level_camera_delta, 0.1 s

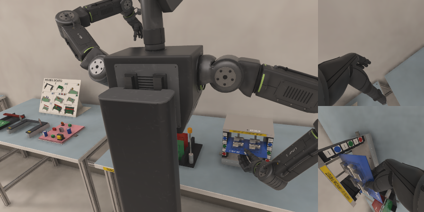R 317 566 734, -19 -25 95, 13 95 27, 0, tips 13 34 105, 18 46 105, 4 44 105, -10 41 102, -23 41 92. L -122 122 1229, 0 100 0, -36 0 -93, 81, tips 13 10 103, 18 -89 104, 3 -89 105, -11 -90 102, -24 -88 86. Base. Camera 1559, -4 40 91, 100 9 0

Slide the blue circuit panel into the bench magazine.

R503499506500500500500t499509497i499494498m500499499r499499500l500500500 L500500500 B500500500
